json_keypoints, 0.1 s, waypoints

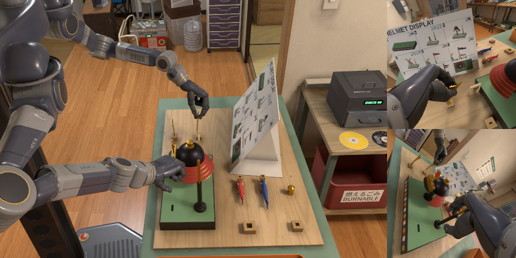R 366 -232 191, 33 6 -94, 70 66 28, 32, tips 15 23 124, 24 70 125, 6 70 125, -10 41 66, -21 39 60. L 512 120 156, -9 -41 -91, -98 19 1, 0, tips 15 -40 125, 23 -55 126, 6 -54 126, -10 -40 61, -21 -40 55. Base. Camera 310 -951 975, 13 77 -63, 98 -19 -3
{"right": {"points": [327.2, -238.9, 304.0, 348.2, -248.9, 183.4, 384.7, -214.7, 198.3], "thumb": [14.5, 23.0, 124.0], "index": [24.0, 70.5, 125.5], "middle": [6.0, 69.9, 125.0], "ring": [-9.8, 40.5, 66.4], "little": [-21.1, 38.9, 59.8]}, "left": {"points": [522.8, 169.3, 264.7, 502.6, 121.5, 156.0, 522.2, 117.6, 155.9], "thumb": [14.9, -40.1, 124.8], "index": [23.3, -55.1, 125.6], "middle": [6.1, -54.0, 125.7], "ring": [-9.7, -40.4, 60.9], "little": [-21.3, -40.0, 55.3]}, "base": [0.0, 0.0, 0.000]}

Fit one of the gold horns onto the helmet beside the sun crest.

{"right": {"points": [326.8, -239.1, 304.6, 347.7, -248.9, 184.0, 384.6, -215.1, 198.9], "thumb": [14.7, 22.9, 124.0], "index": [23.9, 70.5, 125.4], "middle": [5.9, 69.9, 124.9], "ring": [-9.8, 40.5, 64.9], "little": [-20.8, 38.8, 59.8]}, "left": {"points": [522.9, 167.0, 333.0, 502.4, 120.8, 223.7, 522.0, 116.8, 223.5], "thumb": [15.2, -46.9, 122.7], "index": [23.6, -52.5, 125.5], "middle": [5.8, -50.0, 123.7], "ring": [-9.7, -40.3, 60.6], "little": [-20.9, -39.8, 55.5]}, "base": [0.3, -0.1, 0.000]}
